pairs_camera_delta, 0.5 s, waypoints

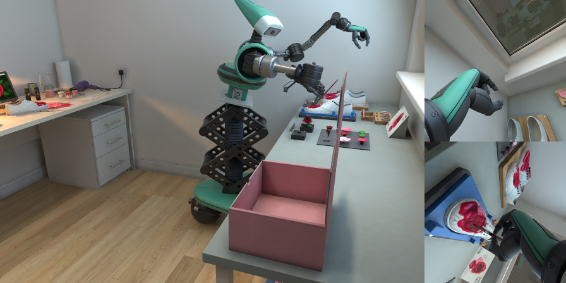R 613 -242 1901, 56 69 -47, 64 0 77, 0, tips 17 35 107, 19 53 108, 7 45 66, -10 42 59, -21 40 53. L 861 -549 1957, 36 89 28, -92 31 23, 13, tips 15 -27 124, 15 -67 125, 6 -43 74, -10 -40 66, -21 -39 60. Base. Camera 519, -2 -94 -34

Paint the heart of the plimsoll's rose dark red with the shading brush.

R: position x=+21 y=+0 z=-9 rotation rx=-0.1 ry=+0.5 rz=+0.2 thumb thumb_x=+0 thumb_y=+3 thumb_z=-1 index index_x=+1 index_y=-3 index_z=-2 middle middle_x=+0 middle_y=+0 middle_z=+0 ring ring_x=+0 ring_y=+0 ring_z=-1 little little_x=+0 little_y=+0 little_z=+0 | L: position x=+0 y=+0 z=+0 grip=+1 thumb thumb_x=+0 thumb_y=+0 thumb_z=+0 index index_x=+0 index_y=+0 index_z=+0 middle middle_x=+0 middle_y=+0 middle_z=-1 ring ring_x=+0 ring_y=+0 ring_z=+0 little little_x=-1 little_y=+0 little_z=+0 | base forward=+0 left=+0 turn_left=+0.0
